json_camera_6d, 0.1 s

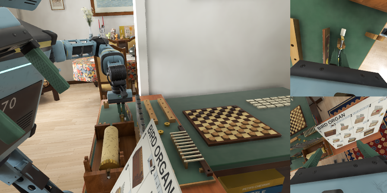R -139 8 247, 54 76 36, -4 46 -89, 110. L -111 89 902, 5 93 36, -99 10 -12, 5. Base. Camera 453, -5 -93 -36
{"right": {"position": [-0.139, 0.008, 0.247], "rotation": [0.841, -0.465, -0.276, -0.040, 0.456, -0.889], "gripper": 0.110}, "left": {"position": [-0.111, 0.089, 0.902], "rotation": [0.148, 0.347, -0.926, -0.988, 0.103, -0.119], "gripper": 0.005}, "base": [0.000, 0.000, 0.000]}

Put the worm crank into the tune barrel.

{"right": {"position": [-0.139, 0.008, 0.246], "rotation": [0.841, -0.464, -0.276, -0.040, 0.456, -0.889], "gripper": 0.110}, "left": {"position": [-0.112, 0.082, 0.899], "rotation": [0.148, 0.346, -0.927, -0.987, 0.104, -0.119], "gripper": 0.000}, "base": [0.000, 0.000, 0.000]}
